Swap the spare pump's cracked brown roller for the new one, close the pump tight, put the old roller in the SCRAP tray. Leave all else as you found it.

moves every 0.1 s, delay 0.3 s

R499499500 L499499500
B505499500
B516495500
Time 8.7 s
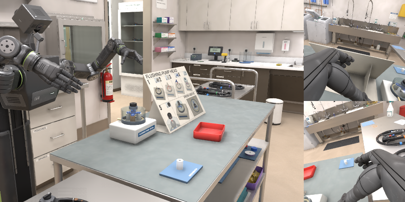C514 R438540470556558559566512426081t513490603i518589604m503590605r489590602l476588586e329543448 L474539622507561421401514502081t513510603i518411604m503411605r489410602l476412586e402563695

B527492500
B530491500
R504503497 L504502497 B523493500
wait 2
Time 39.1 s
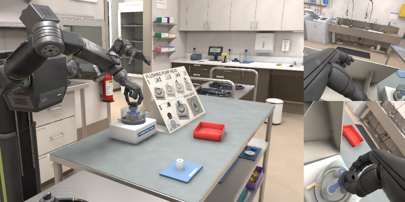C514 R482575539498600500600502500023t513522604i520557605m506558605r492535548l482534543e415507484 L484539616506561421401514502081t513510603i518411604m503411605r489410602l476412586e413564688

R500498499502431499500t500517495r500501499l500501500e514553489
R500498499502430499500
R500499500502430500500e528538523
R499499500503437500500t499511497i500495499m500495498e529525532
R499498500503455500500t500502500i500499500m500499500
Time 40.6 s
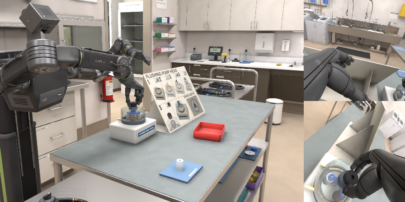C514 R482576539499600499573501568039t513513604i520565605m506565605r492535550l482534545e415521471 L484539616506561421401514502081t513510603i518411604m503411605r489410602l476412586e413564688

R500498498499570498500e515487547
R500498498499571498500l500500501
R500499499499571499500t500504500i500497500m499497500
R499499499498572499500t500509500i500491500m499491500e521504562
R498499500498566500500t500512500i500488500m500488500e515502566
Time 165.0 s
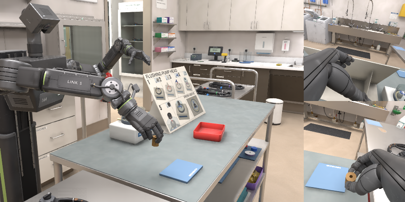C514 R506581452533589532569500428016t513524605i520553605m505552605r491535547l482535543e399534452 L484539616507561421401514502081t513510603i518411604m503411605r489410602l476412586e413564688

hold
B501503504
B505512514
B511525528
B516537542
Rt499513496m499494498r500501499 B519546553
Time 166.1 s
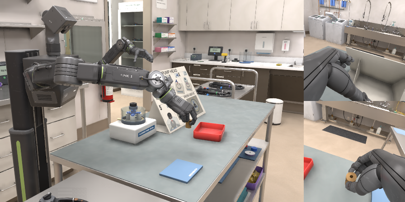C514 R541582505526589538582500442015t511525604i520553605m505553606r492536547l482535543e432534480 L489539661521561424402513483081t513510603i518411604m503411605r489410602l476412586e405564715

B514534540
B509522526
B504509511
hold
hold
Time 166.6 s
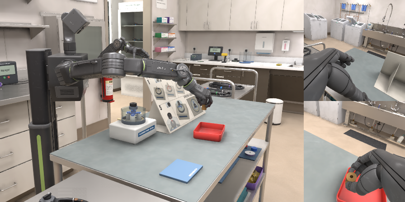C514 R564581563519589541591500459015t511525604i520553605m505553606r492536547l482535543e463534520 L483540707536561429407513465081t513510603i518411604m503411605r489410602l476412586e390564745

hold
hold
Rt502512497m500493498
hold
hold
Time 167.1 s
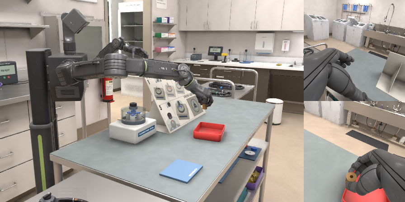C514 R565581564519589542591500459015t511525604i520553605m505553606r492536547l482535543e466534524 L482539708536561430408514464081t513510603i518411604m503411605r489410602l476412586e388564748

hold
hold
hold
hold
R499503493500501500500
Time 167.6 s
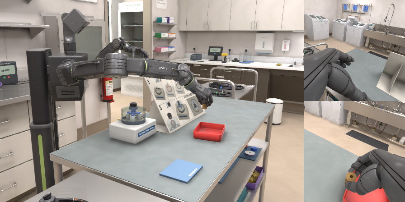C514 R565581565519589542591500459015t512525605i520553605m505552606r492536547l482535543e466534524 L482539708536561430408514464081t513510603i518411604m503411605r489410602l476412586e388564748

R500508485500503500500
R502514476500505500500
R503517470500506500500
R504520465500507500500
R503522463500507500500
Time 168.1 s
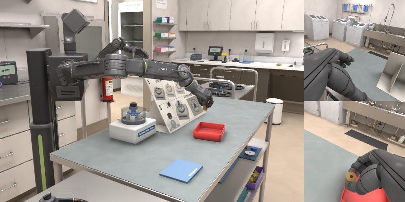C514 R565583562519589542591500458015t512525605i520553605m505552606r492536547l482535543e466535524 L482539708536561430408514464081t513510603i518411604m503411605r489410602l476412586e388564748

R503520466500507499500
R502516471500506499500
R501510481
hold
hold
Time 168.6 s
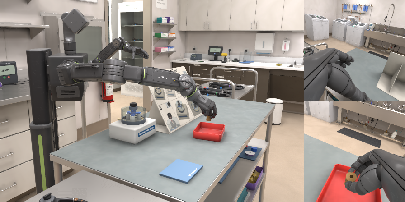C514 R567592548523589540586500449015t512525605i520553605m505552606r492536547l482535543e465539521 L482539708536561430408514464081t513510603i518411604m503411605r489410602l476412586e388564748

hold
Rt500512496m500493497
hold
hold
hold
R499498501
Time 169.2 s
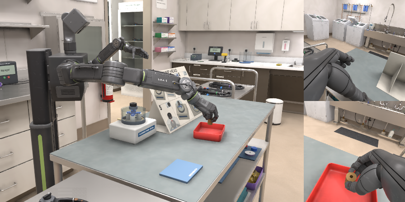C514 R568594544525589539585500447015t512525605i520553605m505552606r492536547l482535543e464541520 L482539708536561430408514464081t513510603i518411604m503411605r489410602l476412586e388564748

hold
hold
hold
R499509499e504501504
R499518499
R500525499
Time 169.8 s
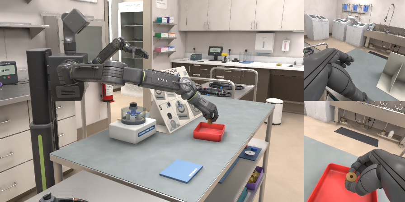C514 R568594544525589539585500447015t512525604i520553605m505552606r492536547l482535543e465541520 L482539708536561430408514464081t513510603i518411604m503411605r489410602l476412586e388564748

R500526499
R500522499
R499517499t500509498i500496499m500494498
R499510500t500503499i500499499m500498499
Rt500499500i500501500m500501500
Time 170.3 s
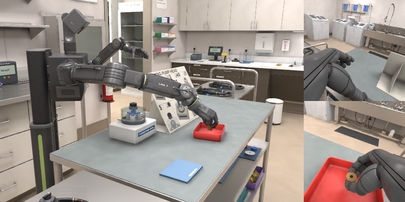C514 R568603544524589539585500447015t512525604i520553605m505552606r492536547l482535543e466544522 L482539708536561430408514464081t513510603i518411604m503411605r489410602l476412586e388564748

R498502500t500499500i500502500
Rt500499500i500502500m500502500
Rt500498500i500503500m500502500
Rt500495499i500506500m500507499r500499501l500499501
Rt500492500i500508500m500510499
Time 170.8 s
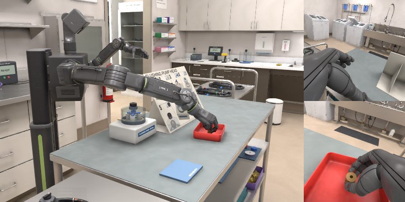C514 R568606544525589539585500447019t512523604i520555605m505554606r492536547l482535543e467546523 L482539708536561430408514464081t513510603i518411604m503411605r489410602l476412586e388564748

Rr500500504l500498504
Rm501505500r500499503
R498496499t501499500r500499506
R496489495l501500504
R493480492r500499504
